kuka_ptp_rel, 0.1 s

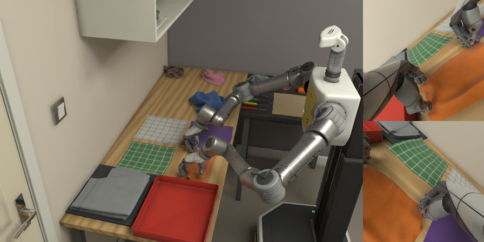R joints 60 24 -66 91 41 -84 74, 668 -2 18, -24 1 -97, 97 0 -24, 0, tips 19 54 131, 26 59 136, 6 44 130, -11 52 132. L joints 45 55 -63 113 32 -63 64, 651 211 33, 0 -1 -100, -99 17 0, 55, tips 13 -15 134, 25 -87 135, 6 -87 136, -11 -87 132. Torso joints 682. Base. Camera 493 1594 1195, 13 -84 -53, -99 -15 0

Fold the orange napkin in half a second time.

L: PTP_REL {A1 -0.14, A2 -0.22, A3 -0.08, A4 -0.29, A5 -0.24, A6 0.16, A7 -0.01}
L: GRIP(55.2)
